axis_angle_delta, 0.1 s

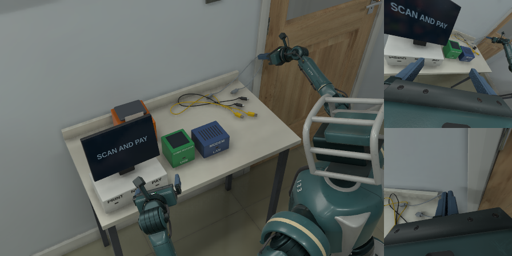R 662 -628 139, 90 -2 -44, -4 -100 -3, 3. L 475 289 221, 58 -70 -41, -67 -70 25, 110. Base. Camera -106 821 1182, 47 -56 -68, -78 -63 -2

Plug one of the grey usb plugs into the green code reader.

right position: 0.0 0.0 0.0; gripper: 0.0
base: 0.0 0.0 0.0
